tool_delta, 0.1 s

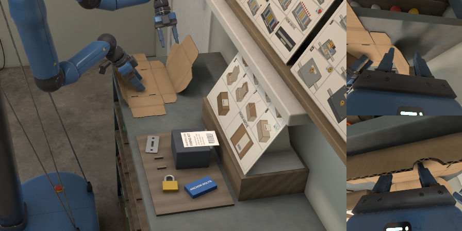R -101 1104 1745, 54 83 11, -21 0 98, 66. L 19 1044 1976, 25 81 -54, 97 -16 20, 50. Base. Camera 1124, 2 59 81, 100 -3 0

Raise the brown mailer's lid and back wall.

R505499509500501500499 L502501501500500500500 B500500500
